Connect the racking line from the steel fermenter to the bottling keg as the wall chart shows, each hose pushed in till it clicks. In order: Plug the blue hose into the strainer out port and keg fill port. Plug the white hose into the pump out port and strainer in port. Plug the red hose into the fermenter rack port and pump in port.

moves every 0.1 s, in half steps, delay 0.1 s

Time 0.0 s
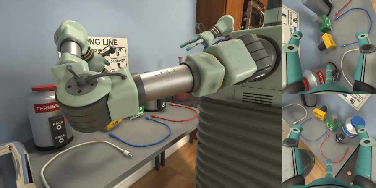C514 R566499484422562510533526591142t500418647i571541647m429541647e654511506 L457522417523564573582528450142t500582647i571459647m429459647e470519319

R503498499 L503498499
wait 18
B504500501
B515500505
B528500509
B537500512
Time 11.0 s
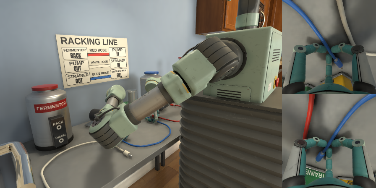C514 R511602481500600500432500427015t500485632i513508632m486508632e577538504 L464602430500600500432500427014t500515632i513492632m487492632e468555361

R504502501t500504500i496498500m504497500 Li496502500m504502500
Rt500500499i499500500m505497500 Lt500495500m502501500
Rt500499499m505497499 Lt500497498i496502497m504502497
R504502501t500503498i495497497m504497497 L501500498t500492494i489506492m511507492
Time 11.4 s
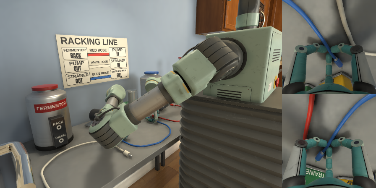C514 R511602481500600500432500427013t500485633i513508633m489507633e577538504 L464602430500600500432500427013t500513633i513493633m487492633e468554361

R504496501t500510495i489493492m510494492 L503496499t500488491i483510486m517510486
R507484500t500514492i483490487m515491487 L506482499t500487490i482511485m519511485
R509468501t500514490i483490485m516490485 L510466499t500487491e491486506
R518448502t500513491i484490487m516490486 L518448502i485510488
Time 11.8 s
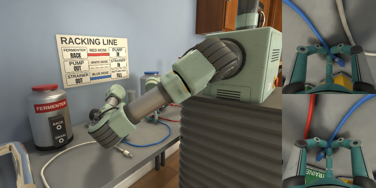C514 R511601481500600500432500427008t500487632i510507632m490507632e577538505 L464601430500600500431500427007t500512631i508493631m488495631e467554361

R527434503 L527434503m517508487
R534426506i485490487 L534426506
R539428506 L539426506
R536438507 L536438507m518508487
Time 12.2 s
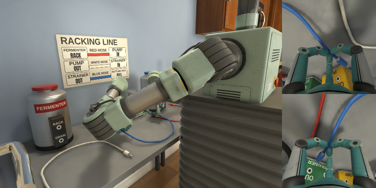C514 R515591482500600500432500427007t500488632i509506631m491507631e580532508 L468591431500600500431500427006t500512632i504492629m489495631e464548362

R528456504 L528454504
R518470502 L518472502
R512484500 L510484499
R507490500
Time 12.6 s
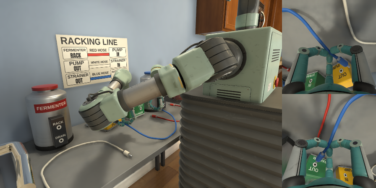C514 R520584483500600500432500427007t500488632i509506631m491507631e583527512 L472584432500600500431500427005t500512632i503492629m489496631e461541364

L504494501
hold
hold
hold
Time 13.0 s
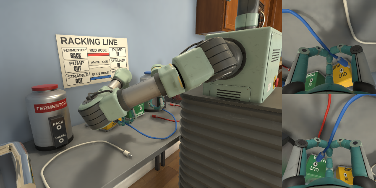C514 R520583483500600500432500427007t500488632i509506631m491507631e584527512 L473583432500600500431500427005t500512632i503492629m489496631e460540365

hold
R512500503500502500500 L509498508500502500500
R523502508498502499500 L518500519498506499500e507512529
R544506517497504498500 L534502539498512499500
R565508525495504497500 L551502557498516499500
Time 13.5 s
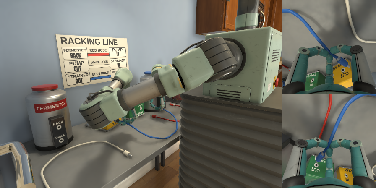C514 R522584484501600500431500428007t500488632i509506631m491507631e585527513 L474584434500600499430500429005t500512632i503492629m489496631e461540366

R587512535495506497500 L565504576497520498500
R602514541495506497500 L577504591497522498500e534514608
R609514545495508497500 L583506600498522496500e545516618
R606514546496508495500 L586506602499522497500e554516619
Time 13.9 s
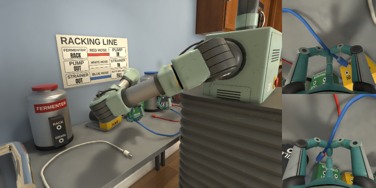C514 R536586490502600497429499430007t500488632i509506631m491507631e598529517 L485585447502600497422500437005t500512632i503492629m489496631e464542380

R588514545496506495500 L585506601499522497500e560514616
R565514543498504496500 L585504601499522497500e569512614
R537512538 L583504600499522497500e576512610
R517510533499502497500 L580506597499522497500e583510604
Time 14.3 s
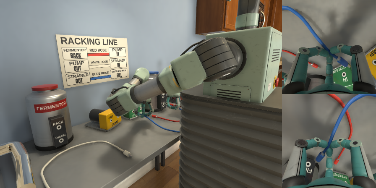C514 R550589497504600495426499432007t500488632i509506631m491507631e614529520 L499586465503600496415501448005t500512632i503492629m489496631e473544400

R500506522 L566508589499522497500e581510591
R496502514 L550508581499520497500i491511490e578510577
R494498506 L528508564501516498500
L509506549
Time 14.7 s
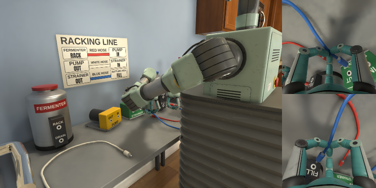C514 R551591502505600494426500433007t500488632i509506631m491507631e617529521 L510588480504600494409502459005t500512632i503492629m489496631e487545416

L496504531
L494500517502502501500
L493498507
hold
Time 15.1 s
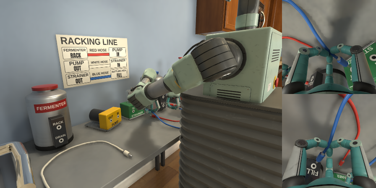C514 R551590502505600494426500433007t500488632i509506631m491507631e616529521 L510589486504600494408502462005t500512632i502492629m489496631e493546422

hold
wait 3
R499498497
R498498496 L499498494
L497498493
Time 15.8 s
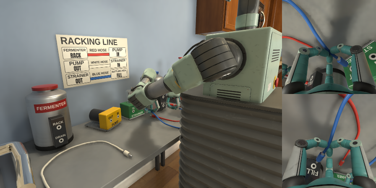C514 R551590502505600494426500433007t500488632i509506631m491507631e616529521 L509589486504600495407502462005t500512632i502492629m489496631e493546422

R498496496
hold
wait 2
R497498501500502500500 L500496500501498498500
R494498506 L498496506501496498500
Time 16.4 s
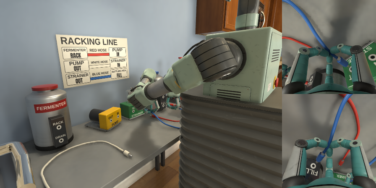C514 R550590502505600494426500433007t500488632i509506631m491507631e616529521 L509590486504600495407502462005t500512632i502492629m489496631e493546421

R487498513502502501500 L495496511500494500500
R484498518 L495498516500492500500
R481498518502502501500 L494498517500492500500
R482500517 L495500516500492500500
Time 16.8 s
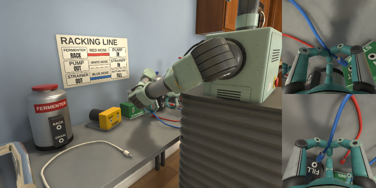C514 R549591504505600495425500434007t500488632i509506631m491507631e615529520 L508590488504600495409502459005t500512632i502493629m489496631e494545423

R485502512 L493502514
R487502508 L495502511
R490502508 L493500510t500487491
R488500507 L493496510
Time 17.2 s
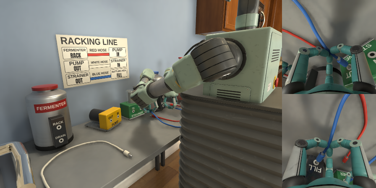C514 R546591507505600495425500434007t500488632i509506631m491507631e613529520 L507590491505600495410502456005t500512632i502493629m489496631e496545425

R487498508502500501500 L491494511
R485496509 L489492510502500501500
R484496513503500502500 L486492510
R482496517 L482494512503500502500
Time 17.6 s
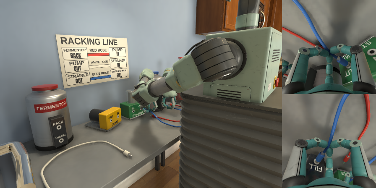C514 R544592508505600495425500434007t500488632i509506631m491507631e611529520 L506590493505600495410502456005t500512632i502492629m489496631e498543427

R484498518505500503500 L481496514503500502500
R484496518504500505500 L482496512
R485496516 L482494512502498504500
R485494516 Lt500487491i491512490
